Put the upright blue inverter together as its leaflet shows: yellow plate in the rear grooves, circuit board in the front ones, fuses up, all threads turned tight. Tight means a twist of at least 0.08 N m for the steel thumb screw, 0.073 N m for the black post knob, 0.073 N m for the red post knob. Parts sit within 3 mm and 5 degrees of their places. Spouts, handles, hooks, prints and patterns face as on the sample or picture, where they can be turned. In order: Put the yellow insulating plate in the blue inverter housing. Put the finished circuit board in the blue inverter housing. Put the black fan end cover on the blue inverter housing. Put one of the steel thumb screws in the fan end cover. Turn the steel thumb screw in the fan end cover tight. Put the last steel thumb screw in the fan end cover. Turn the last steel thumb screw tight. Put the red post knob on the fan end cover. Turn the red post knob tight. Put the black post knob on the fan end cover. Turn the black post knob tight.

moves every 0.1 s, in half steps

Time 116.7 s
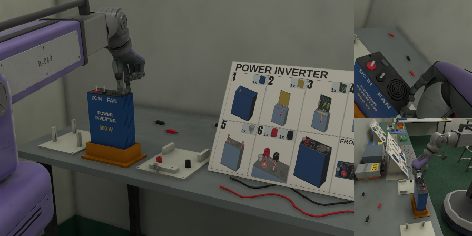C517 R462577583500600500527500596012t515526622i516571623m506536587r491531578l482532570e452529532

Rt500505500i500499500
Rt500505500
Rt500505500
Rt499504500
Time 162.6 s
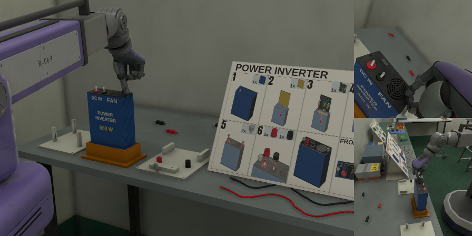C517 R462577583500600500527500596000t508540623i523558622m506537581r492530575l483532564e452529531

Rt509513495
Rt509514494i497494498
Rt509515493
Ri497492497
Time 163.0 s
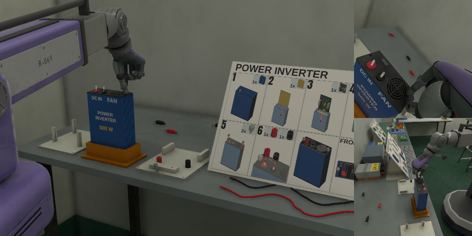C517 R462577583500600500527500596000t512540622i520561622m506536580r492530575l483532564e452529531

Rt508516492
Ri498490497
hold
Rt503502499i498503501
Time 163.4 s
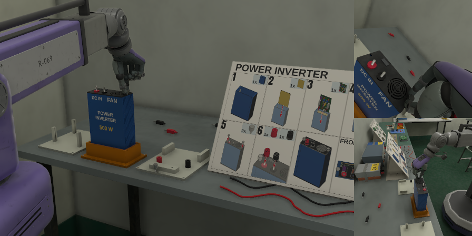C517 R462577583500600500527500596000t515540622i516563622m506535581r492530575l483532564e452529531

Rt502499499i499506501
Rt502498499i499507500
Rt499499499i501505500
Rt494501499i506501499
